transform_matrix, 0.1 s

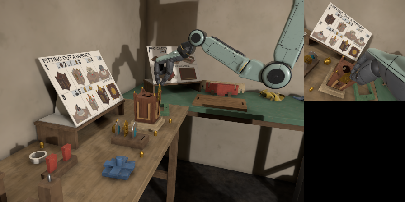R 614 -113 232, 16 1 -99, 95 -26 15, 0, tips 19 48 148, 22 64 150, 8 55 75, -14 52 68. Base. Camera 442 909 455, 19 -94 -30, -98 -21 2
matrix: 0.257 0.952 0.163 0.614 0.965 -0.262 0.011 -0.113 0.053 0.155 -0.986 0.232; gripper: 0.000; thumb: 0.019 0.048 0.148; index: 0.022 0.064 0.150; middle: 0.008 0.055 0.075; ring: -0.014 0.052 0.068
base: 0.000 0.000 0.000

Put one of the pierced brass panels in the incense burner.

matrix: 0.257 0.952 0.163 0.616 0.965 -0.262 0.011 -0.113 0.053 0.155 -0.987 0.229; thumb: 0.021 0.061 0.144; index: 0.024 0.052 0.144
base: 0.000 0.000 -0.001
